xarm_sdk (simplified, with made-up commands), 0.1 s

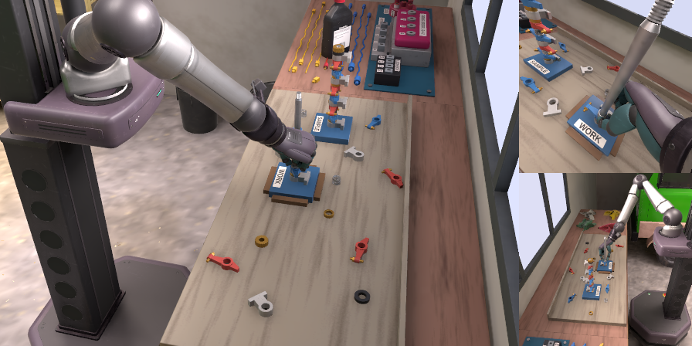R 478 92 96, -10 36 -93, 96 28 0, 7, tips 15 31 124, 15 61 125, 7 45 62, -10 43 56, -22 42 51. Base. Camera 661 -987 864, -20 78 -59, 97 24 0
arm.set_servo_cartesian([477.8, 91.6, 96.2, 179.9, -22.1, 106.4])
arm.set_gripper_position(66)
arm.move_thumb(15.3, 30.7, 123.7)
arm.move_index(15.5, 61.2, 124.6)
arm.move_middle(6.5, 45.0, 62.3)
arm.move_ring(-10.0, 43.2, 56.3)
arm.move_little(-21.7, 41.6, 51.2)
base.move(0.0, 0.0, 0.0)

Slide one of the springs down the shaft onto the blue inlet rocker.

arm.set_servo_cartesian([477.4, 92.2, 95.6, 180.0, -22.0, 106.4])
arm.set_gripper_position(65)
arm.move_thumb(15.3, 29.6, 123.7)
arm.move_index(15.5, 62.3, 124.6)
arm.move_middle(6.5, 45.1, 62.2)
arm.move_ring(-10.3, 42.6, 56.0)
arm.move_little(-21.3, 41.4, 51.4)
base.move(0.0, 0.1, 0.0)
